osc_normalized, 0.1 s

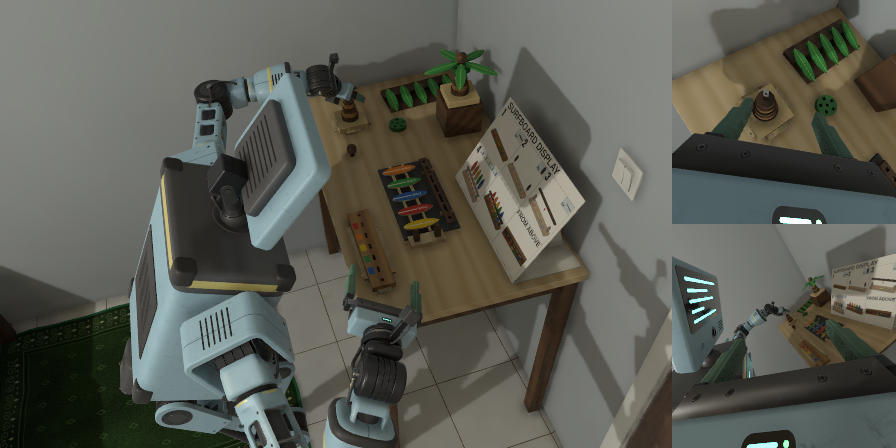R 360 -278 437, 33 94 -7, 86 -33 -39, 110. L 527 668 143, 51 46 -73, 68 -73 1, 82. Base. Camera 191 -958 1379, 9 66 -74, 96 -25 -10

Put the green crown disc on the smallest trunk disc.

[0.000, 0.000, 0.000, 0.000, 0.000, 0.000, -1.00, 0.108, -0.072, -0.093, 0.008, -0.013, -0.056, -0.50, 0.000, 0.000, 0.000]
